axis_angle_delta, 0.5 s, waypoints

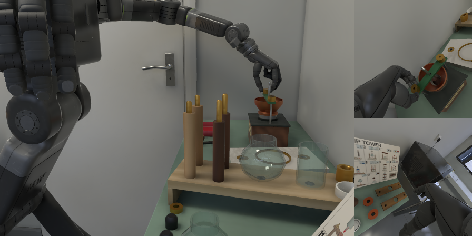R 288 -500 348, 0 0 -100, 50 -87 0, 96, tips 15 -12 123, 21 106 124, 4 106 125, -13 107 122, -28 104 102. L 586 342 186, 5 2 -100, -95 30 -4, 16, tips 15 -32 124, 23 -63 125, 6 -63 125, -10 -40 59, -21 -41 53. Base. Camera 440 -759 377, -15 95 -26, 99 15 -3

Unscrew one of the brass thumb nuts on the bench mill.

right position: 0.0 0.0 0.0
left position: 0.1 -0.2 0.0; rotation: -0.01 0.00 1.00 43.8; gripper: 0.1; thumb: 0.2 -1.9 -0.7; index: -0.2 1.2 -0.4; middle: 0.0 1.1 -0.5; ring: -0.1 -0.2 -0.2; little: 0.0 -0.1 -0.2
base: 0.0 0.0 0.0
